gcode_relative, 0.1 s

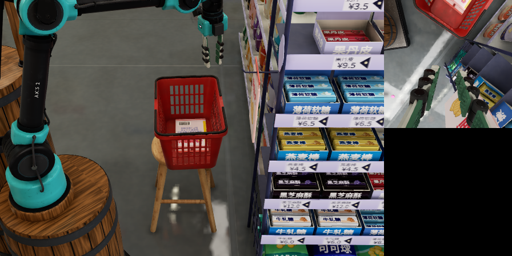R 371 579 1063, -2 6 -100, 34 94 5, 29. Camera 1248 -364 1826, -56 54 -63, 70 72 -1

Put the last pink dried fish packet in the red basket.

G91 G1 X17.0 Y2.7 Z14.3 A-0.5 B-0.2 C-3.9 S28.5
